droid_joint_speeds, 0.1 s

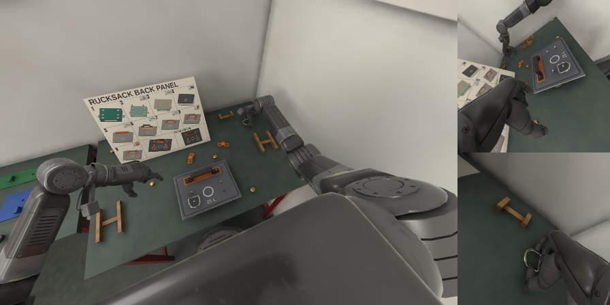R joints 36 26 -13 61 28 -58 2, 608 -373 847, -1 0 -100, 100 -6 -1, 25, tips 16 19 107, 16 74 108, 6 44 69, -10 40 61, -21 39 56. L joints 23 41 -26 119 71 -83 -30, 360 151 958, 0 0 -100, -27 96 0, 55, tips 15 1 125, 15 -94 126, 6 -44 74, -10 -40 66, -21 -39 59. Torso joints 383. Base. Head -23 55. Camera 58 -28 1465, 53 -22 -82, -39 -92 0

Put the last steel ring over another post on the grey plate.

[0.00, 0.00, 0.00, 0.02, 0.00, -0.02, 0.01, 0.90, 0.000, 0.000, 0.000, 0.000, 0.000, 0.000, 0.000, 0.000, -0.014, 0.000, 0.000, 0.000, 0.000, 0.000, 0.000, 0.00, 0.00, 0.00, 0.00, 0.00, 0.00, 0.00, 0.43, 0.000, 0.000, 0.000, 0.000, 0.000, 0.000, 0.000, 0.000, 0.000, 0.000, 0.000, 0.000, 0.000, 0.000, 0.000, 0.000, 0.000, 0.000, 0.00, 0.00, 0.00]
